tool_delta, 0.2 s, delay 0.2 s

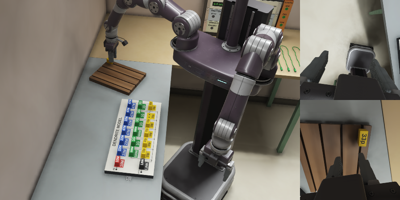R -173 1179 1654, 1 100 -1, 26 1 97, 38. L 280 1023 748, 0 100 0, -80 0 60, 94. Base. Camera 1270, 3 67 74, 100 -4 0

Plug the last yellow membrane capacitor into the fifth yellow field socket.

R532536516500500524500 L500500501 B500500500
